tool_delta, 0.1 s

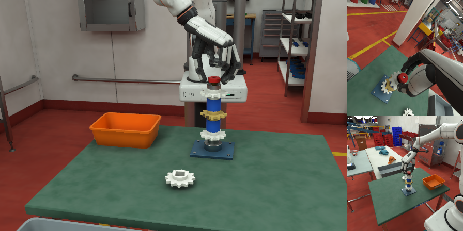R 121 259 1038, 0 100 2, 99 1 -12, 44, tips 22 34 176, 34 99 178, 8 100 178, -14 58 94, -30 56 84. Base. Camera 517, -1 35 94, 100 2 0

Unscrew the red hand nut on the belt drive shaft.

R501500499500498549501t500500500i500500500m500500500l500500500 B500500500
